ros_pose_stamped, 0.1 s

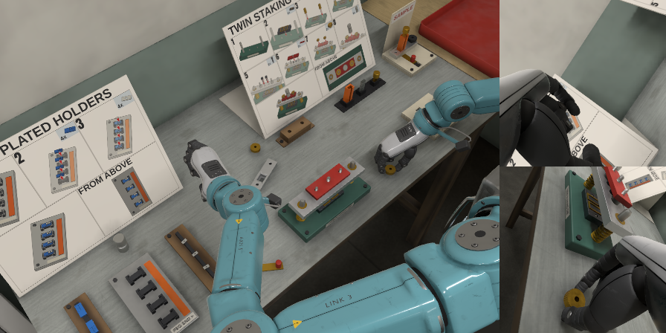R 374 -91 17, 0 0 -100, 49 87 0, 11, tips 15 28 125, 15 65 126, 7 43 74. L 565 330 173, 54 10 -84, -83 24 -50, 27, tips 16 -18 106, 16 -76 108, 6 -43 74. Base. Camera 29 614 1006, 46 -37 -81, -64 -77 -2
right_pose: {position: {x: 0.3743, y: -0.0906, z: 0.0170}, orientation: {x: 0.255, y: 0.967, z: -0.001, w: 0.001}}
right_gripper: {position: 0.0112}
right_thumb: {thumb_x: 0.0151, thumb_y: 0.0278, thumb_z: 0.1247}
right_index: {index_x: 0.0151, index_y: 0.0646, index_z: 0.1258}
right_middle: {middle_x: 0.0067, middle_y: 0.0434, middle_z: 0.0743}
left_pose: {position: {x: 0.5651, y: 0.3299, z: 0.1728}, orientation: {x: -0.600, y: 0.747, z: -0.134, w: 0.251}}
left_gripper: {position: 0.0267}
left_thumb: {thumb_x: 0.0159, thumb_y: -0.0181, thumb_z: 0.1062}
left_index: {index_x: 0.0160, index_y: -0.0764, index_z: 0.1080}
left_middle: {middle_x: 0.0063, middle_y: -0.0432, middle_z: 0.0744}
base: {forward: 0.0000, left: 0.0000, turn_left: 0.000}

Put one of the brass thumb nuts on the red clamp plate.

right_pose: {position: {x: 0.3743, y: -0.0906, z: 0.0169}, orientation: {x: 0.255, y: 0.967, z: -0.001, w: 0.001}}
right_gripper: {position: 0.0000}
right_thumb: {thumb_x: 0.0161, thumb_y: 0.0378, thumb_z: 0.1217}
right_index: {index_x: 0.0171, index_y: 0.0526, index_z: 0.1218}
right_middle: {middle_x: 0.0067, middle_y: 0.0433, middle_z: 0.0712}
left_thumb: {thumb_x: 0.0158, thumb_y: -0.0178, thumb_z: 0.1066}
left_index: {index_x: 0.0159, index_y: -0.0766, index_z: 0.1079}
left_middle: {middle_x: 0.0063, middle_y: -0.0432, middle_z: 0.0745}
base: {forward: 0.0002, left: 0.0000, turn_left: 0.000}
